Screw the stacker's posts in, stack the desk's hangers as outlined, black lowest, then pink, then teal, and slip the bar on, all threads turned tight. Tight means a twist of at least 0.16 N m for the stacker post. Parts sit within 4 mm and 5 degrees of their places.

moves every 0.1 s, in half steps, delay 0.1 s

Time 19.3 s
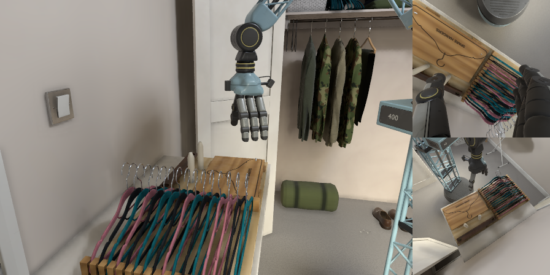C518 R531568483500600500525500403152t500408676i530590678m500590678r470590678e612417491

hold
Ri500503499r500503499
Ri500513494r500513494
Ri500520490r500520490
Ri500527483r500527483
Ri500521485r500521485
Ri500513490r500513490
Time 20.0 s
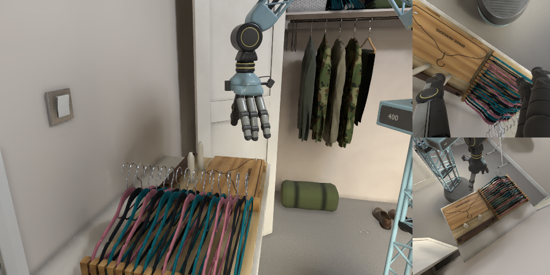C518 R530568482500600500525500403152t500407676i530615665m500590678r470615665e612417491

Ri500507494r500507494
hold
Ri500501499r500501499
R500498500t500504500m500497500
R500496500t500507500m500493500
R500494500t500510500m500490500
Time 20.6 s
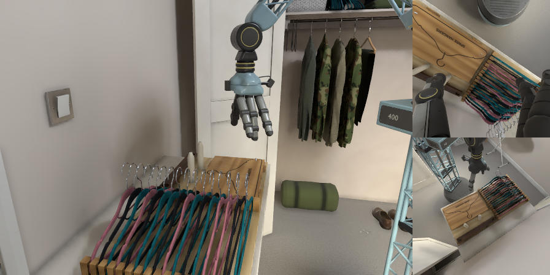C518 R530567482500600500525500403152t500410676i530625657m500588678r470625657e612417491

Rt500510499m500490499
Rt500509499m500490499
Rt500508500m500490500
Rt500507500m500490500
Rt500506500m500490500
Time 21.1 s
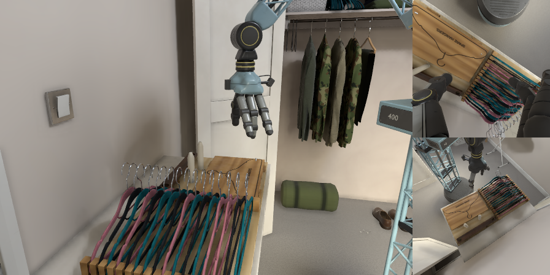C518 R530567482500600500525500403123t500424676i530625657m500571678r470625657e612416491

Rt500507500m500489500
Rt500507500m500489500
Rt500508499m500489500
R500502502t500509499m500489500
R501504504500502498500t500509500m500489498
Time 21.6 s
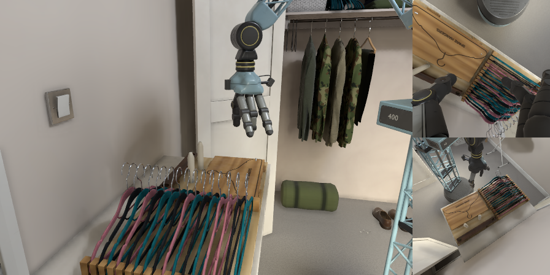C518 R530567482500600500525500403096t500434676i530625657m500554678r470625657e612416491

R499506508500504498500t500509500m500489492
R498506512499504496500t500509500m500489487e491506497
R498508514497506496500t500509500m500494491e487506496
R499512516497506494500t500509499m500496493e486508498
R499514520497508494500t500510494m500497494e482510501
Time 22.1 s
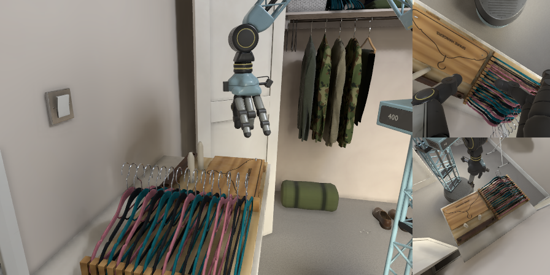C518 R530569485503600499521498402068t500447676i530625657m500538666r470625657e610418491

R500516524499508492500t500511489m500497495e482512499
R498514527499510492500t500511485e479514497
R499516529497510492500t500509492i500499501m500496498r500499501e477516498
R497518531497512492500t500497502i500499500m500501500r500499500e473516496
R497520533496512490500t500498500i500500499m500501500r500500499e471518495
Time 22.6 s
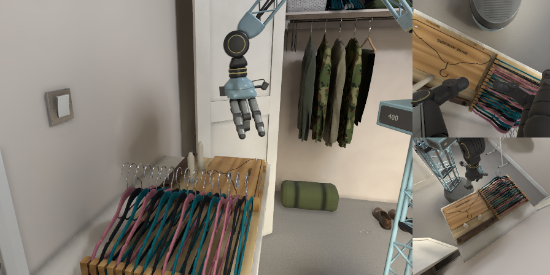C518 R530573492510599496512494401046t500463662i530624657m500533660r470624657e605421491

R498520535496512490500t500501496i500501499r500501499e471520495
R496520537497512492500t500504499i500499502m500494498r500499502e470522493
R494518537497514492500t500500499i500501500m500500501r500501500e468522491
R494518537497514492500t500500499m500501501e466524489
R490516540497514492500t500500497m500503501e466526487
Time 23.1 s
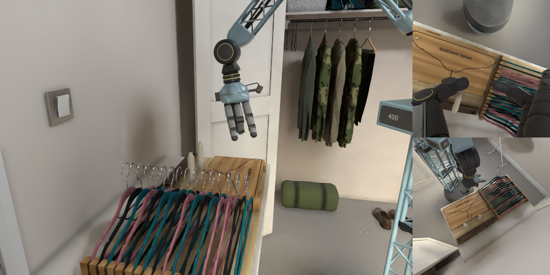C518 R529578501517598490500490400046t500463661i530625657m500532660r470625657e597426490

R489516542497512492500e463528486
R487514545497512494500e463528484
R485512543497514496500e464528479
R481506544498512498500e466530477
R479504544498512498500e464532475
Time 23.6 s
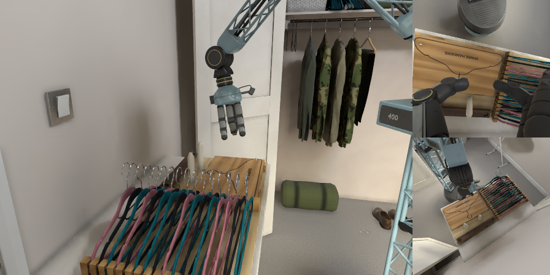C518 R526581513520597485487487402048t500463659i530625657m500534660r470625657e588434486

R474500543500510500500e463532474
R470498541500510502500e465532471
R468494542500510502500e465534471
R468492542501510504500e465536471
R468492542501510504500e467538469
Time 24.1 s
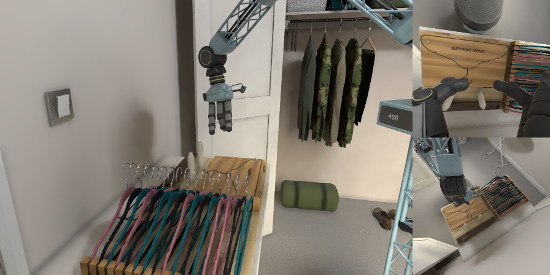C518 R518581524518597482478486404048t500463659i530625657m500534660r470625657e578443479

R472492541503512504500e467540471
R477494544504514501500e467542473
R481498546504518501500e466546475
R485500547504522501500e466550477
R490502548504524501500e466554479
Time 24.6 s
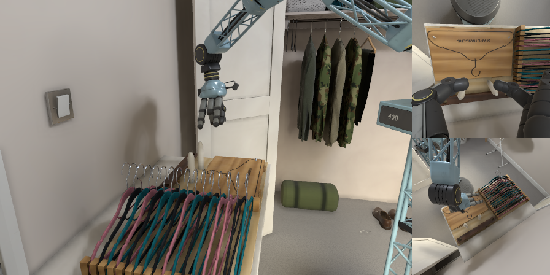C518 R512579536514597481465487407048t500463659i530625657m500535660r470625657e569454473

R494504548504524501500e467556481
R495504545504524499500e469556483
R493500542506524499500e471554484
R492498540506524501500e475552484
R489496534507522503500e477552483
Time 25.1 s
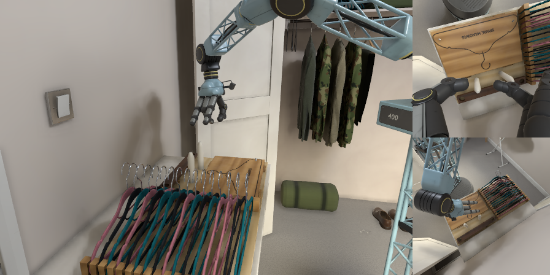C518 R509579548510598483445491417048t500463659i530625657m500535660r470625657e561468468

R487494531507518503500e479550485
R484490527507516503500e481550483
R481490523507514503500e483548484
R481488517507512503500e485544484
R478488514507510503500e487544482
